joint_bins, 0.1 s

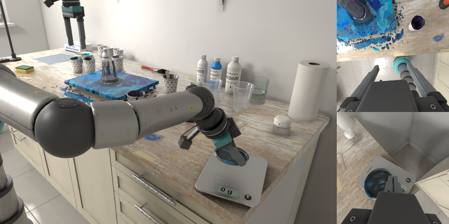R joints 36 86 -42 83 71 -51 48, 449 -570 101, 54 -25 -81, -65 -73 -21, 2. L joints 130 34 -112 85 -58 95 -134, 427 147 300, 0 0 -100, 0 -100 0, 80. Torso joints 302. Camera -93 -818 510, 66 61 -43, 68 -73 1

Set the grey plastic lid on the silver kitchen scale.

136 125 122 124 127 129 126 0 128 128 128 128 128 128 128 255 128
